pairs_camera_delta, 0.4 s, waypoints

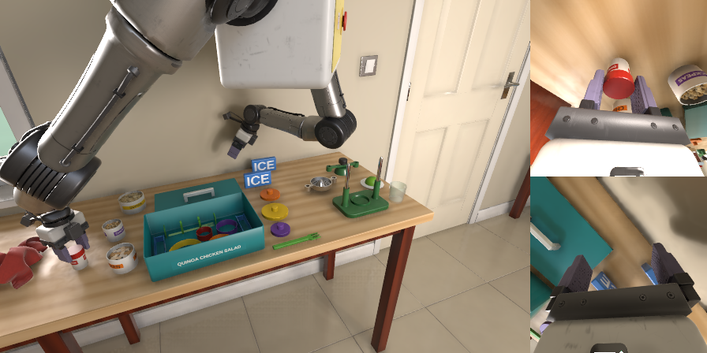R -115 -112 1157, -47 70 54, 24 -49 84, 94. L -521 202 774, 5 88 47, 35 -45 82, 43. Base. Camera 568, -5 -88 -46

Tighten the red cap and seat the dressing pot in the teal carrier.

R: position x=+1 y=+0 z=+0 | L: position x=+2 y=+5 z=+0 rotation rx=+0.4 ry=+6.9 rz=+3.6 grip=-7 | base forward=+0 left=+0 turn_left=+0.0
